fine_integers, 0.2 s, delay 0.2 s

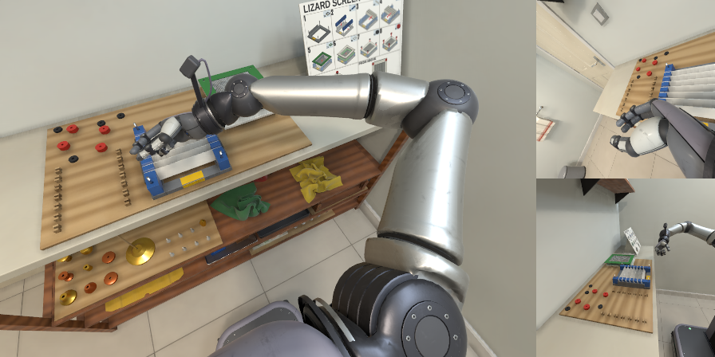R 442 44 1117, -44 89 -11, 80 33 -49, 14, tips 13 26 104, 20 52 105, 5 53 105, -8 34 55. Base. Head -27 56. Camera 115 -34 1416, 51 -25 -83, -45 -89 0
44151,4441,111662,-12373,-11616,-4516,1390,1270,2623,10448,1991,5245,10503,536,5299,10527,-807,3371,5541,0,0,0,-4636,9697

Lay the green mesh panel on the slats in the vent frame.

51672,3099,115113,-12325,-7433,-6966,1456,1269,2606,10450,1992,5240,10504,482,5276,10535,-808,3378,5472,7,14,1,-4631,9695
